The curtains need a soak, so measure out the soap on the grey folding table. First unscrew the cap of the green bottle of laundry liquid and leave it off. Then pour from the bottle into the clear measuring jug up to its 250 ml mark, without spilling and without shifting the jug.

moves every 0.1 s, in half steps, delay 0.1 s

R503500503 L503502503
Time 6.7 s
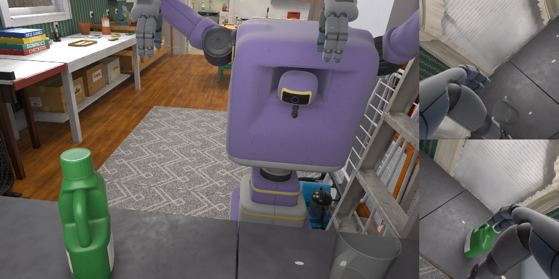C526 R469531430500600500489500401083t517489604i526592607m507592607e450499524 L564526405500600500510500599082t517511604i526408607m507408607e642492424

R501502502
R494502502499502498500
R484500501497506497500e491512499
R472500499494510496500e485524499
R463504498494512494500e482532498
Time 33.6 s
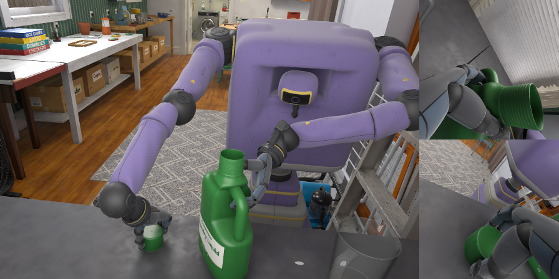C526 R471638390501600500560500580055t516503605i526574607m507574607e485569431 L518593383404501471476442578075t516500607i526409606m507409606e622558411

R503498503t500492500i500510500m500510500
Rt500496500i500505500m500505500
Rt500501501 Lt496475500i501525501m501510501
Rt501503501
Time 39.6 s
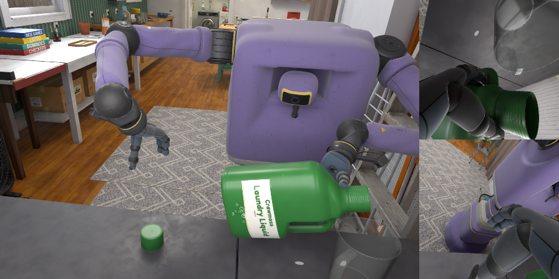C526 R467594412500600500559500581083t517489604i526592607m507592607e445532459 L570593372466488407547412494074t510496607i526406606m507406606e664581423

L503500501503500514500
hold
hold
hold
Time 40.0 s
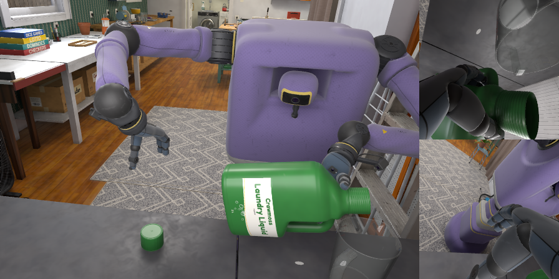C526 R467594412500600500559500581083t517489604i526592607m507592607e445532459 L570594371466488407549413494074t510496607i526406606m507406606e664582424

hold
hold
L503498503504500511500
L503498501505500513500
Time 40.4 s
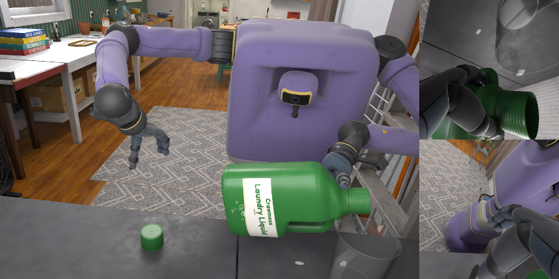C526 R467594412500600500559500581083t517489604i526592607m507592607e445532459 L570594372466488407549413494074t510496607i526406606m507406606e664582424

L503496501503500516500
L503494501503500516500
L503494503
hold
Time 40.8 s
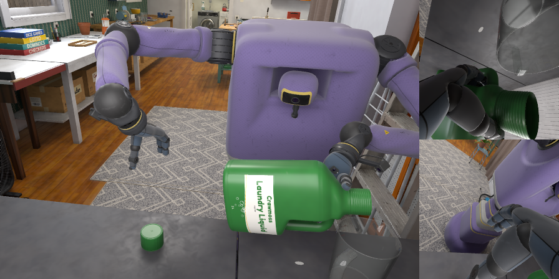C526 R467594412500600500559500581083t517489604i526592607m507592607e445532459 L570593371467488406553416492074t510496607i526406606m507406606e665583425

hold
hold
hold
hold
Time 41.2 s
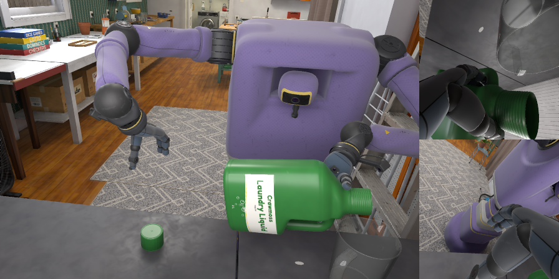C526 R467594412500600500559500581083t517489604i526592607m507592607e445532459 L570593372467488406553416492074t510496607i526406606m507406606e666583425

L501494502502500512500
L503492501503500516500
L504492501506500517500
L504494501505500515500
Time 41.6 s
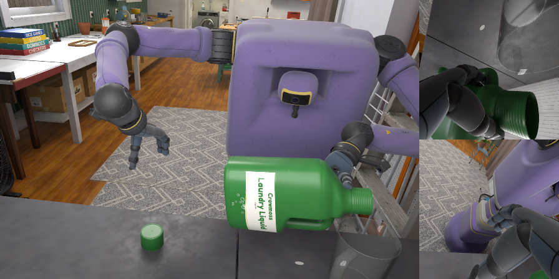C526 R467594412500600500559500581083t517489604i526592607m507592607e445532459 L571592371467488406557418491074t510496607i526406606m507406606e666583425

hold
L501496502501500510500
hold
hold
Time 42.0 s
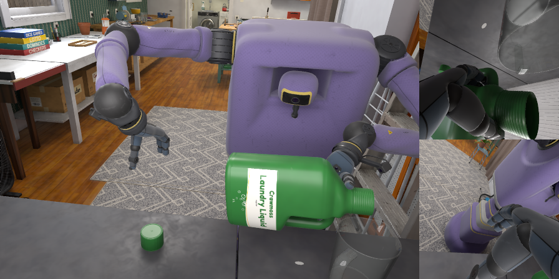C526 R467594412500600500559500581083t517489604i526592607m507592607e445532459 L571592371468488406558419491074t510496607i526406606m507406606e667583426

hold
hold
L503496503504500511500
L503494503505500513500
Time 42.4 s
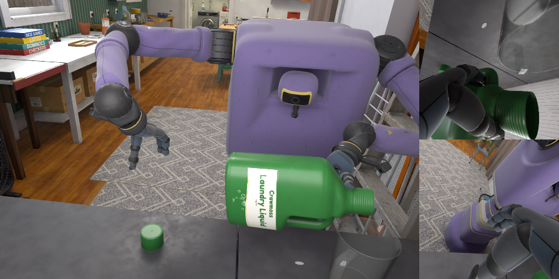C526 R467594412500600500559500581083t517489604i526592607m507592607e445532459 L571592371468488406559419490074t510496607i526406606m507406606e667583426

L504492501503500516500
L504492501503500516500
hold
hold
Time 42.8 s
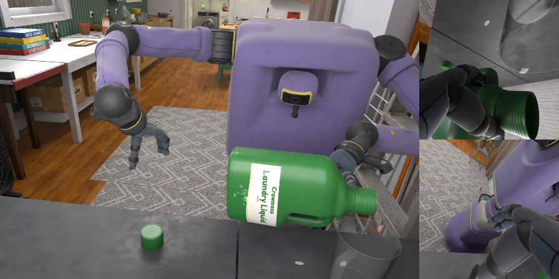C526 R467594412500600500559500581083t517489604i526592607m507592607e445532459 L571591371468488406562423489074t510496607i526407606m507406606e668583426

hold
hold
hold
L503494501504500511500
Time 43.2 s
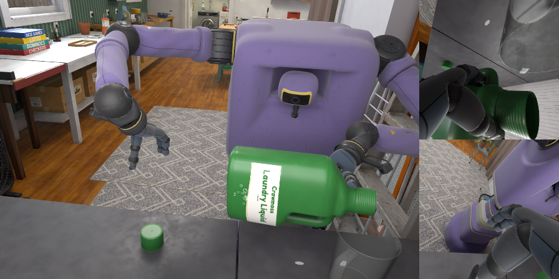C526 R467594412500600500559500581083t517489604i526592607m507592607e445532459 L571591371468488406562423489074t510496607i526407606m507406606e668583426

L503492501505500515500
L504492501504500518500
L504494501503500516500
L503494501
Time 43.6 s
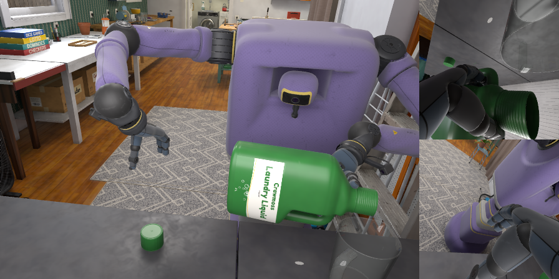C526 R467594412500600500559500581083t517489604i526592607m507592607e445532459 L572591371469488406566426488074t511496607i526407606m507407606e669584427

hold
hold
hold
hold
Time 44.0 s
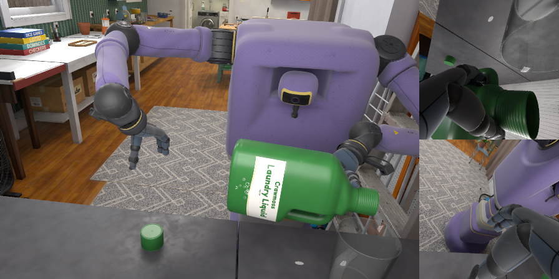C526 R467594412500600500559500581083t517489604i526592607m507592607e445532459 L572590371469488406567427487074t511496607i526407606m507407606e669584427

L503496503502500512500
L503494503503500516500
L504492501505500515500
L504492501505500513500
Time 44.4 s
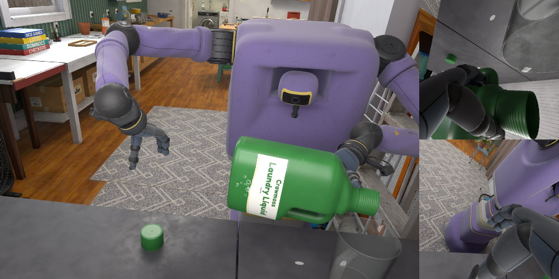C526 R467594412500600500559500581083t517489604i526592607m507592607e445532459 L572590371469488406570429486074t511496607i526407606m507407606e669584428

L504494501502500512500
L501496502
L501496502
hold
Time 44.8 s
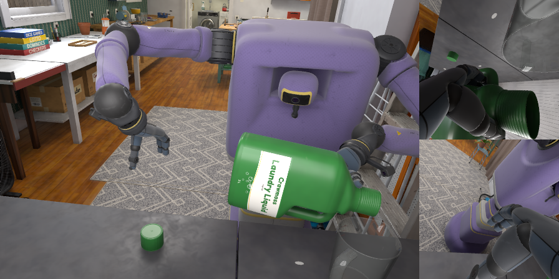C526 R467594412500600500559500581083t517489604i526592607m507592607e445532459 L572589371470488406571431486074t511497607i526407606m507407606e670585428

hold
hold
hold
hold
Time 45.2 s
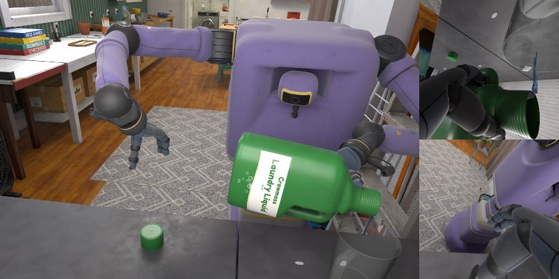C526 R467594412500600500559500581083t517489604i526592607m507592607e445532459 L572589371470488406571431486074t511497607i526407606m507407606e670585428

L503496501504500511500
L504494501505500513500
L504492501503500516500
L503494503503500516500
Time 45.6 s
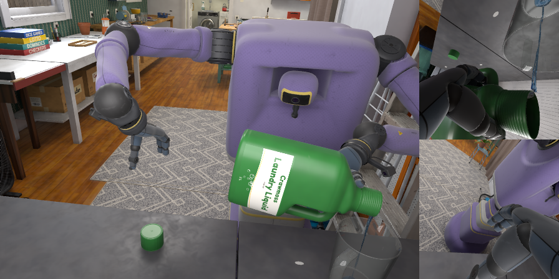C526 R467594412500600500559500581083t517489604i526592607m507592607e445532459 L573589370470488405573434485074t511497607i526407606m507407606e670585429

L503494503
L503496501
hold
hold
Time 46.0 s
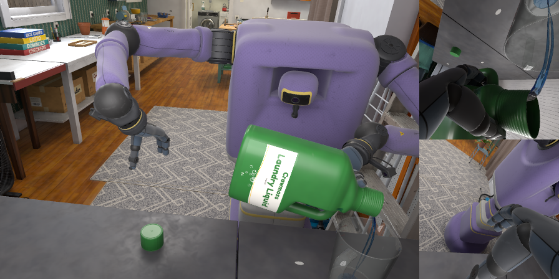C526 R467594412500600500559500581083t517489604i526592607m507592607e445532459 L573588370470488405575436485074t512497607i526407606m507407606e671585429

hold
hold
hold
hold
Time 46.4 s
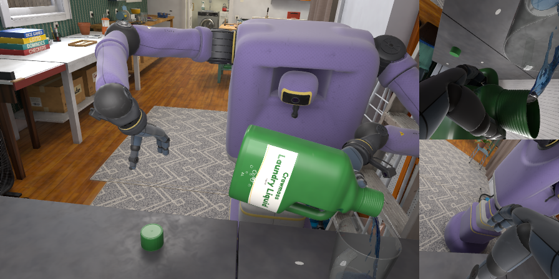C526 R467594412500600500559500581083t517489604i526592607m507592607e445532459 L573588370470488405575436485074t512497607i526407606m507407606e671585429

L501496502503500508500
hold
hold
hold
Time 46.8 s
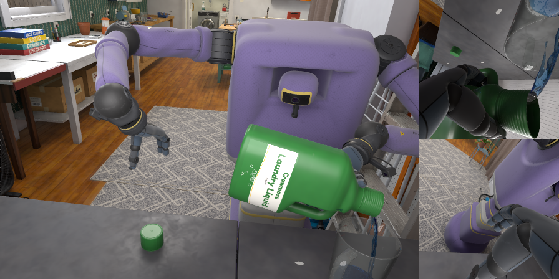C526 R467594412500600500559500581083t517489604i526592607m507592607e445532459 L573588370470488405575436484074t512497607i526407606m507407606e671585429

hold
hold
L501500504499500503500
L499502504497500499500
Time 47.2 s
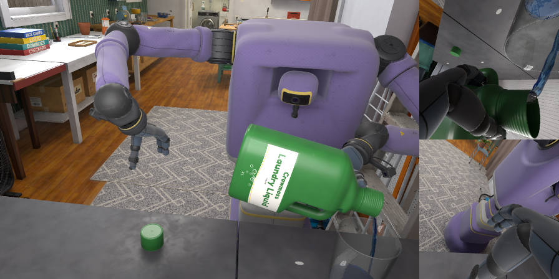C526 R467594412500600500559500581083t517489604i526592607m507592607e445532459 L573588370470488405575436484074t513497607i526407606m507407606e671585429

hold
hold
L501498502
hold
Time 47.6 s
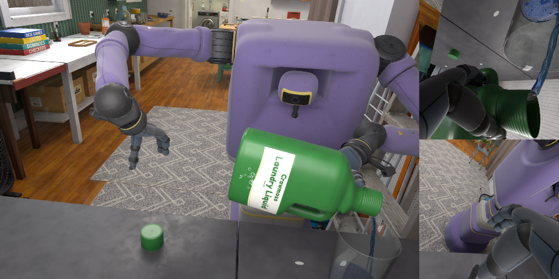C526 R467594412500600500559500581083t517489604i526592607m507592607e445532459 L573589371470488405573433485074t512497607i526407606m507407606e670585429

hold
hold
hold
L503496501503500508500
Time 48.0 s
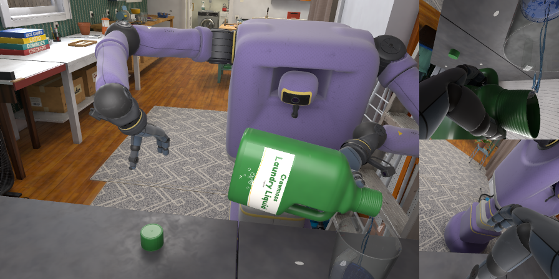C526 R467594412500600500559500581083t517489604i526592607m507592607e445532459 L573589371470488405573433485074t512497607i526407606m507407606e670585429

hold
hold
L501498504501500508500
hold
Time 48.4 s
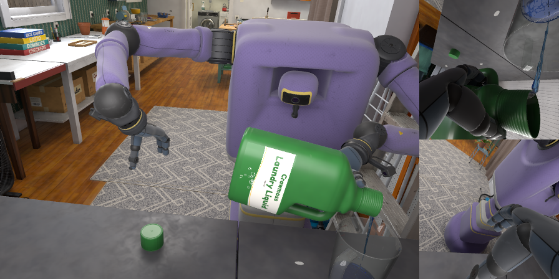C526 R467594412500600500559500581083t517489604i526592607m507592607e445532459 L573589371470488405574434485074t512497607i526407606m507407606e671585429

hold
hold
hold
hold
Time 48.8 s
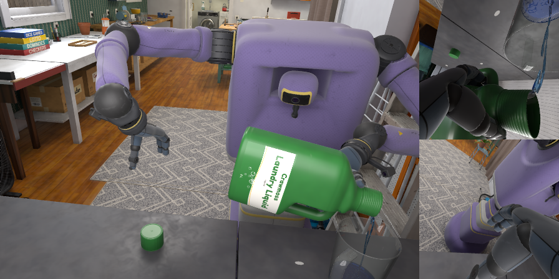C526 R467594412500600500559500581083t517489604i526592607m507592607e445532459 L573589371470488405574434485074t512497607i526407606m507407606e671585429

L504494501504500511500
L504492501505500513500
L503494501502500512500
hold
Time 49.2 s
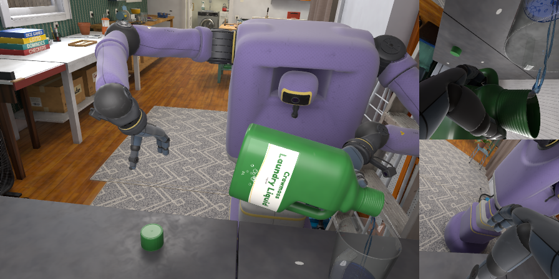C526 R467594412500600500559500581083t517489604i526592607m507592607e445532459 L573588370470488405576437484074t513497607i526407606m507407606e671585430

hold
hold
hold
hold
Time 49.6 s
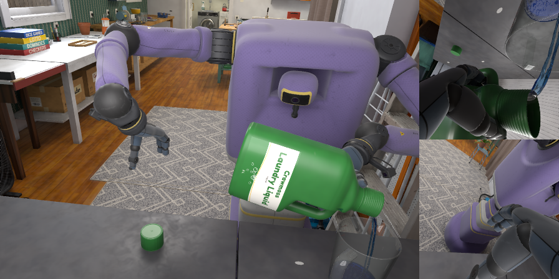C526 R467594412500600500559500581083t517489604i526592607m507592607e445532459 L573588370471488405576437484074t513497607i526407606m507407606e671585430

L504496501503500509500
L506494500505500513500
hold
hold
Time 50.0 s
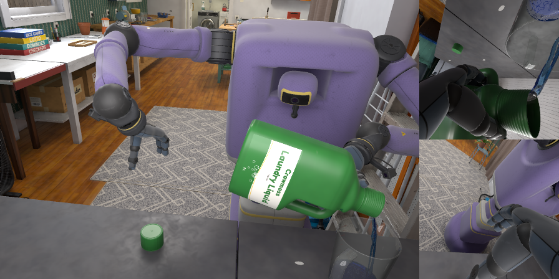C526 R467594411500600500559500581083t517489604i526592607m507592607e445532459 L573587370471488405578440483074t513497607i526407606m507407606e671585430

hold
hold
hold
hold
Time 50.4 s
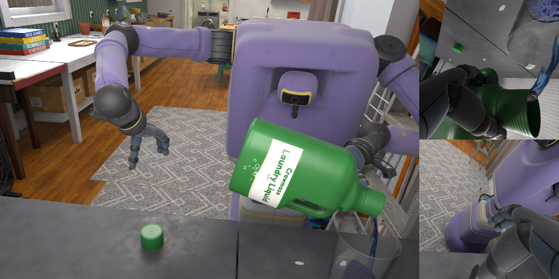C526 R467594411500600500559500581083t517489604i526592607m507592607e445532460 L573587370471488405578440483074t513497607i526408606m507408606e672585430

hold
hold
hold
hold
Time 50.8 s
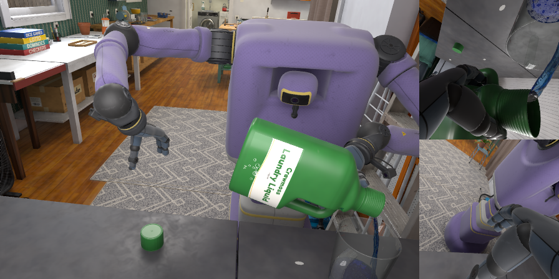C526 R467594411500600500559500581083t517489604i526592607m507592607e445532460 L573587370471488405578440483074t513497607i526408606m507408606e672585430

L503500503501500504500
L501504504499500498500
L498508505494500489500
L493510505492500484500
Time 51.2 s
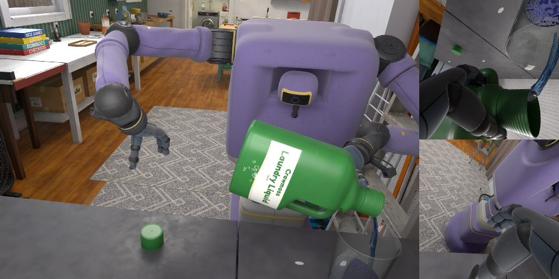C526 R467594412500600500559500581083t517489604i526592607m507592607e445532459 L573588371470488405576437484074t513497607i526408606m507408606e672585430

L493512505494500483500
L493510505495500485500
L495508504496500489500
L497504503496500495500
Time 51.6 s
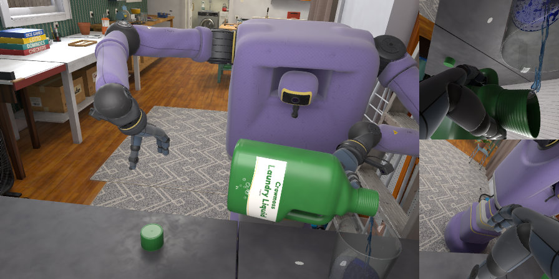C526 R467594412500600500559500581083t517489604i526592607m507592607e445532459 L571591371468488406564424488074t512497607i526408606m507408606e668583427

L499502503497500499500
hold
hold
L503498501502500506500
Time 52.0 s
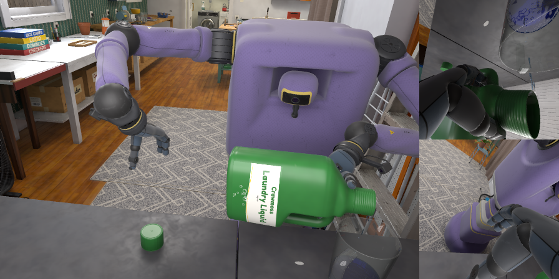C526 R467594412500600500559500581083t517489604i526592607m507592607e445532459 L571592371468487406561421489074t512497607i526408606m507408606e667583426

hold
hold
hold
hold
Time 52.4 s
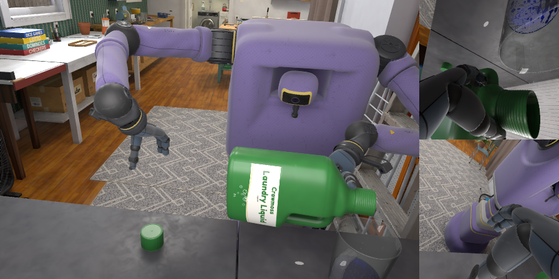C526 R467594412500600500559500581083t517489604i526592607m507592607e445532459 L571592371468488406561421489074t512497607i526408606m507408606e667583426

hold
hold
hold
hold
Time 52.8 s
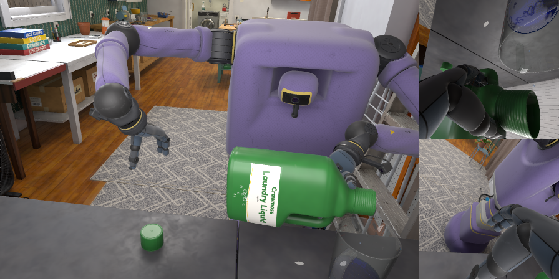C526 R467594412500600500559500581083t517489604i526592607m507592607e445532459 L571592371468488406561421489074t512497607i526408606m507408606e667583426

hold
hold
hold
hold
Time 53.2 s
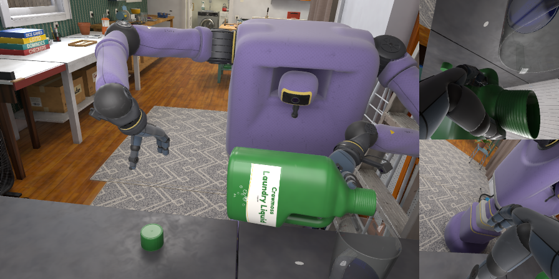C526 R467594412500600500559500581083t517489604i526592607m507592607e445532459 L571592371468488406561421489074t512497607i526408606m507408606e667583426

hold
hold
hold
hold
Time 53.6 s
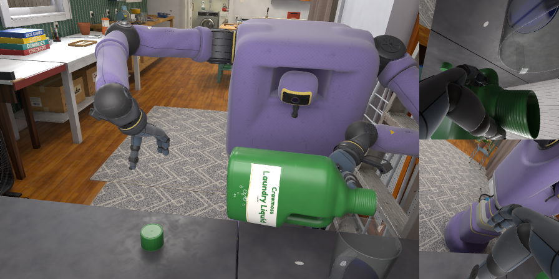C526 R467594412500600500559500581083t517489604i526592607m507592607e445532459 L571592371468488406561421489074t512497607i526408606m507408606e667583426

hold
hold
hold
hold
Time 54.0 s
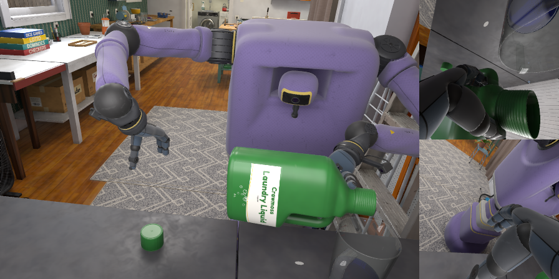C526 R467594412500600500559500581083t517489604i526592607m507592607e445532459 L571592371468488406561421489074t512497607i526408606m507408606e667583426

hold
hold
hold
hold
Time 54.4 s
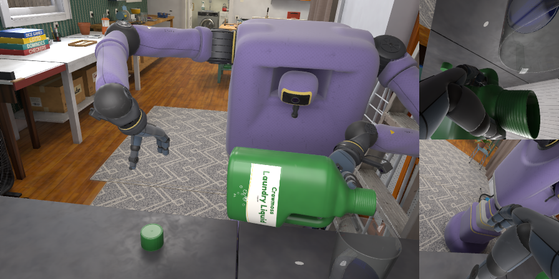C526 R467594412500600500559500581083t517489604i526592607m507592607e445532459 L571592371468488406561421489074t512497607i526408606m507408606e667583426

hold
hold
hold
hold
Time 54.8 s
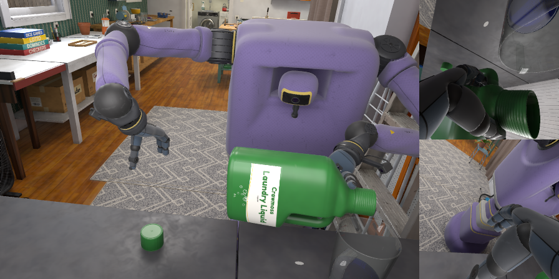C526 R467594412500600500559500581083t517489604i526592607m507592607e445532459 L571592371468488406561421489074t512497607i526408606m507408606e667583426

hold
hold
hold
hold
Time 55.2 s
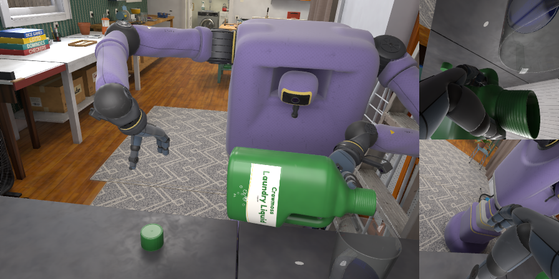C526 R467594412500600500559500581083t517489604i526592607m507592607e445532459 L571592371468488406561421489074t512497607i526408606m507408606e667583426

hold
hold
hold
hold
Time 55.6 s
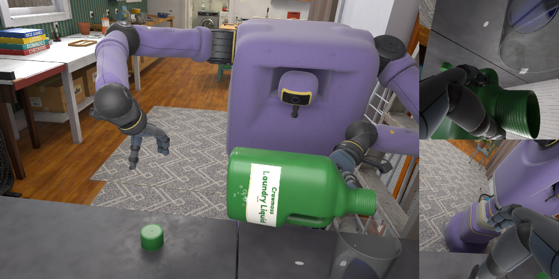C526 R467594412500600500559500581083t517489604i526592607m507592607e445532459 L571592371468488406561421489074t512497607i526408606m507408606e667583426

hold
hold
hold
hold
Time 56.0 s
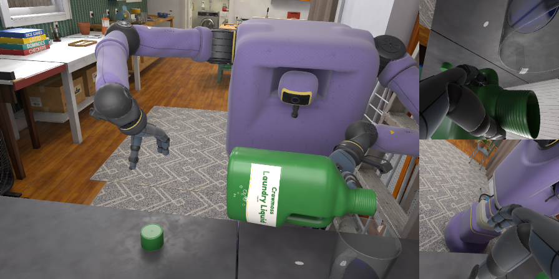C526 R467594412500600500559500581083t517489604i526592607m507592607e445532459 L571592371468488406561421489074t512497607i526408606m507408606e667583426

hold
hold
hold
hold
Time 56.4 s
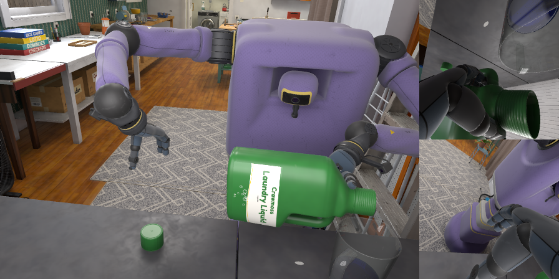C526 R467594412500600500559500581083t517489604i526592607m507592607e445532459 L571592371468488406561421489074t512497607i526408606m507408606e667583426

hold
hold
hold
hold
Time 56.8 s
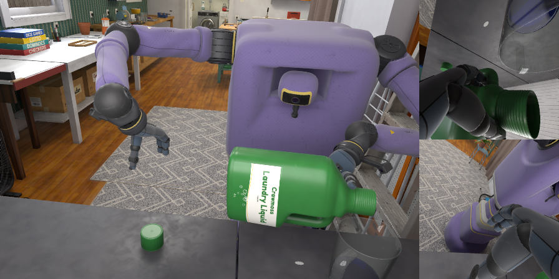C526 R467594412500600500559500581083t517489604i526592607m507592607e445532459 L571592371468488406561421489074t512497607i526408606m507408606e667583426

L501500502499500503500
L499502503497500497500
L497502503497500491500
L495502504495500485500
